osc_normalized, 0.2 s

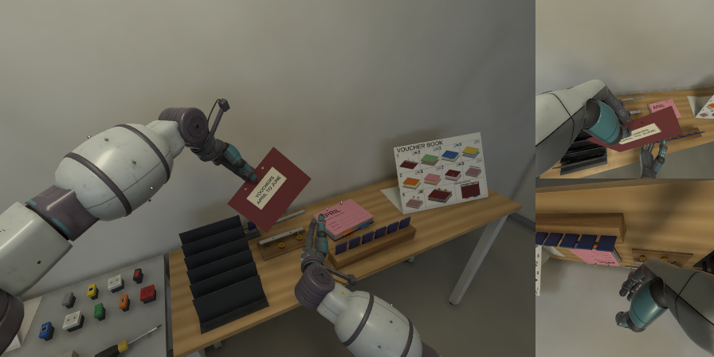R 700 -333 208, 67 -62 42, 50 -4 -87, 35, tips 21 30 153, 33 85 155, 9 85 155. L 783 -150 425, -39 -54 -74, -90 6 43, 0, tips 21 -47 153, 34 -62 154, 9 -67 153. Base. Camera 187 51 822, 77 -32 -55, -45 -89 -10

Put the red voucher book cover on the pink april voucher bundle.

[-0.076, 0.107, 0.163, -0.205, -0.254, 0.144, 0.43, 0.000, 0.000, 0.000, 0.000, 0.000, 0.000, 0.000, 0.000, 0.000, 0.014, -0.219, 0.127, -0.200, 0.101, 0.082, 1.00, 0.000, 0.000, 0.000, 0.000, 0.000, 0.000, 0.000, 0.000, 0.000, 0.000, 0.000, 0.000]
